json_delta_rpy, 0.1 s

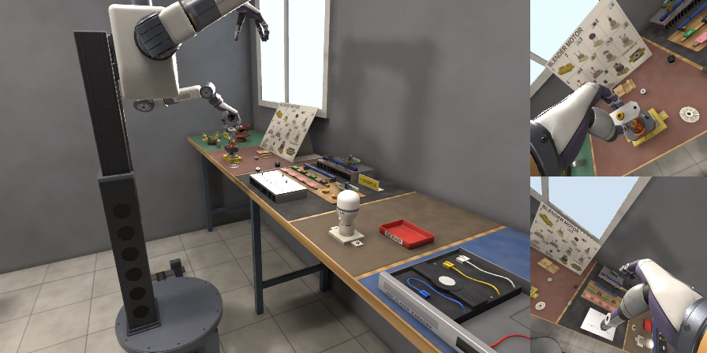R 449 47 1373, 0 0 -100, 100 0 0, 96, tips 15 -12 123, 21 106 124, 4 106 125, -13 107 122, -28 104 102. L 436 332 971, 0 -1 -100, -100 7 0, 31, tips 15 -24 124, 24 -70 125, 7 -70 125, -11 -42 56, -22 -42 51. Camera -48 -1209 1237, 38 87 -31, 91 -40 -3

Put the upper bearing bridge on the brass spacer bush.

{"left": {"position": {"x": -0.3, "y": 0.4, "z": -3.9}, "rotation": {"roll": -0.1, "pitch": -0.1, "yaw": 1.1}, "grip": 0.17}}
